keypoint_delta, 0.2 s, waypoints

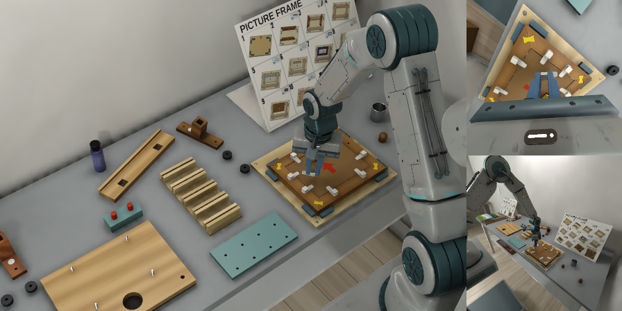R 196 1149 1025, 0 100 0, -98 0 19, 11. Base. Camera 1224, 0 73 68, 100 0 0

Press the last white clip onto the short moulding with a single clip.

R530499538490500507511500493 B500500500
